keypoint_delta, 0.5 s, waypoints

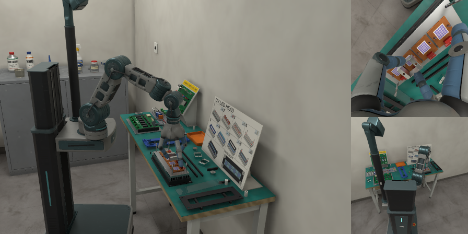R 5 696 1348, 0 100 0, 94 0 35, 32, tips 0 -25 158, 112 0 148, 0 26 158, -111 0 148. Base. Camera 792, 1 36 93, 100 -3 0

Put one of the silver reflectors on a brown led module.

R500521501515500504487500494t500504498i500500500m500493498r500500500 B500500501
